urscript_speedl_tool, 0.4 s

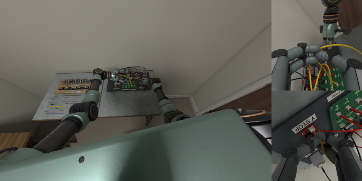R 71 755 524, -31 81 49, -85 -47 24, 0, tips 0 -1 145, 12 7 147, -12 3 147. L -54 581 483, 93 31 21, -3 61 -79, 0, tips 0 5 130, 12 -3 131, -12 -3 131. Base. Camera 812, 0 86 51, 100 0 0

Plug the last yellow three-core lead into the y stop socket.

speedl(in_tool([0.000, -0.001, 0.001, 0.00, 0.00, 0.00]), a=5) # right
rq_move(255) # right
set_thumb([0.000, 0.000, 0.000]) # right
set_index([0.000, 0.000, 0.000]) # right
set_middle([0.000, 0.000, 0.000]) # right
speedl(in_tool([0.001, 0.000, -0.001, 0.00, 0.00, 0.00]), a=5) # left
rq_move(255) # left
set_thumb([0.000, 0.000, 0.000]) # left
set_index([0.000, 0.000, 0.000]) # left
set_middle([0.000, 0.000, 0.000]) # left
set_base([0.000, 0.000, 0.000])
